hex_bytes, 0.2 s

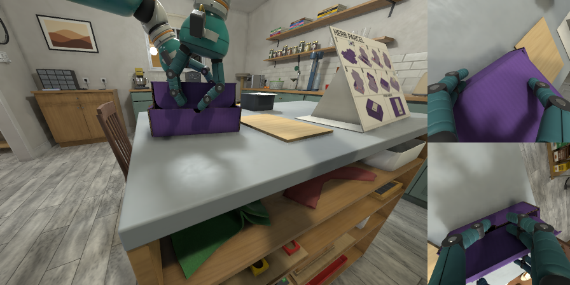R -47 34 319, -27 96 6, -96 -27 4, 26, tips 0 -23 145, 12 21 147, -12 21 146. L -52 35 452, 46 88 13, 85 -40 -35, 107, tips 0 61 146, 12 -60 147, -12 -66 146. Base. Camera 250, 0 38 92, 100 0 0

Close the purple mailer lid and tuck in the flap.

8027FE8057FD7E2800C968008008008008008008008008007F67E983C8457CB7F14428008008008008008008008137FE800800800
